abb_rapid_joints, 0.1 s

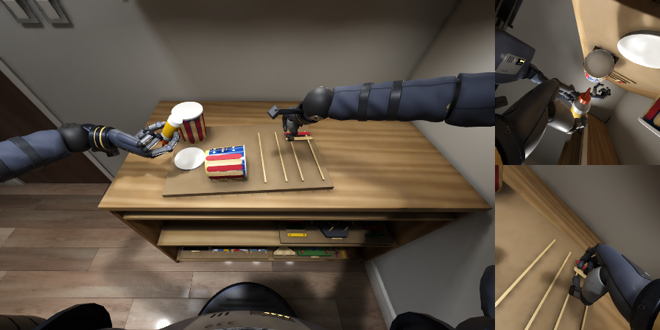R joints 108 34 -119 99 62 -50 71, 622 -127 99, 6 -1 -100, 99 15 5, 7, tips 18 31 106, 18 63 108, 6 43 75, -10 40 66, -21 39 60. L joints 89 74 -106 97 0 60 -39, 521 226 193, 64 -75 15, 67 64 38, 29, tips 15 -23 125, 24 -67 125, 6 -69 126, -10 -43 55, -22 -42 50. Torso joints 633. Base. Head 1 50. Camera 127 2 520, 64 1 -77, 2 -100 0
T_ROB_R: MoveAbsJ [108.2,34.1,-119.4,99.0,61.7,-49.5,71.3], vmax, fine, tool0;
T_ROB_R: g_MoveTo 7.4;
T_ROB_R: Set_thumb [17.6,30.9,106.3];
T_ROB_R: Set_index [17.9,63.4,107.8];
T_ROB_R: Set_middle [6.2,43.2,74.6];
T_ROB_R: Set_ring [-9.8,40.2,66.1];
T_ROB_R: Set_little [-21.3,39.0,59.6];
T_ROB_L: MoveAbsJ [89.1,73.9,-105.9,96.9,0.1,59.7,-38.8], vmax, fine, tool0;
T_ROB_L: g_MoveTo 29.4;
T_ROB_L: Set_thumb [15.4,-23.4,124.8];
T_ROB_L: Set_index [24.0,-66.7,125.5];
T_ROB_L: Set_middle [6.1,-68.9,125.7];
T_ROB_L: Set_ring [-9.9,-42.7,55.3];
T_ROB_L: Set_little [-22.2,-42.0,50.4];
Set_torso [633.4];
Set_base [0.0,0.0,0.0];
Set_head [1.2,50.0];

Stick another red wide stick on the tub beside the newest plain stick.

T_ROB_R: MoveAbsJ [105.4,35.6,-119.7,90.8,66.4,-44.5,61.7], vmax, fine, tool0;
T_ROB_R: g_MoveTo 7.1;
T_ROB_R: Set_thumb [17.6,30.8,106.8];
T_ROB_R: Set_index [17.9,63.4,107.4];
T_ROB_R: Set_middle [6.1,43.3,74.8];
T_ROB_R: Set_ring [-9.9,40.1,66.5];
T_ROB_R: Set_little [-21.1,38.9,59.9];
T_ROB_L: MoveAbsJ [89.0,73.9,-105.9,96.9,0.2,59.8,-38.9], vmax, fine, tool0;
T_ROB_L: g_MoveTo 14.5;
T_ROB_L: Set_thumb [15.8,-33.5,122.8];
T_ROB_L: Set_index [23.3,-61.8,124.4];
T_ROB_L: Set_middle [5.8,-63.8,124.5];
T_ROB_L: Set_ring [-10.0,-42.8,55.2];
T_ROB_L: Set_little [-21.8,-42.1,50.3];
Set_head [1.1,50.0];
